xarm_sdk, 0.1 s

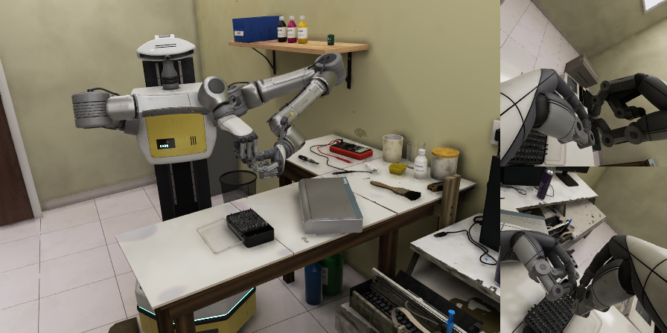R 543 197 214, 0 0 -100, 85 53 0, 0, tips 18 42 122, 19 60 123, 7 47 71, -11 44 63. L 533 206 200, 20 -98 -1, -94 -19 29, 0, tips 19 -44 123, 20 -57 124, 7 -48 69, -11 -45 61. Base. Camera 1689 17 649, -92 15 -36, 19 98 -6
right.set_servo_cartesian([542.5, 197.0, 213.6, 179.9, -0.2, 122.0])
right.set_gripper_position(0)
right.move_thumb(18.2, 41.6, 122.0)
right.move_index(19.1, 60.2, 123.3)
right.move_middle(7.4, 47.1, 70.8)
right.move_ring(-10.9, 44.4, 63.2)
left.set_servo_cartesian([533.4, 206.1, 200.1, 91.5, -72.9, 10.1])
left.set_gripper_position(0)
left.move_thumb(18.5, -44.1, 122.9)
left.move_index(19.7, -57.4, 123.8)
left.move_middle(7.3, -47.9, 69.4)
left.move_ring(-10.9, -45.5, 61.5)
base.move(0.0, 0.0, 0.0)

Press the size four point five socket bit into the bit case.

right.set_servo_cartesian([542.7, 196.9, 213.9, 179.9, -0.2, 122.0])
right.move_thumb(19.0, 45.9, 120.6)
right.move_index(19.6, 56.7, 121.6)
right.move_middle(7.4, 47.9, 70.1)
right.move_ring(-10.9, 45.0, 61.9)
left.set_servo_cartesian([533.4, 205.9, 200.0, 91.6, -72.9, 10.0])
left.move_thumb(18.7, -43.9, 122.8)
left.move_index(19.7, -59.4, 123.8)
left.move_middle(7.3, -47.7, 70.0)
left.move_ring(-10.9, -45.1, 62.0)
base.move(-0.1, 0.0, 0.0)
